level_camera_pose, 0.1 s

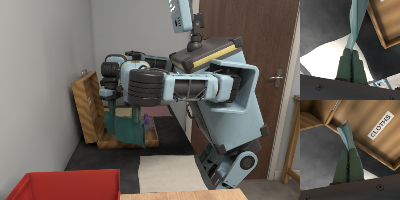R -182 348 975, 0 100 0, 61 0 80, 2. L -56 348 882, 0 100 0, 60 0 80, 2. Base. Camera 1332, 0 28 96, 100 0 0
R454587494500600500561500580002 L486587470500600500560500580002 B500500500

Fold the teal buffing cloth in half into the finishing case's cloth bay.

R454587497500600500552500586002 L487587477500600501552499586002
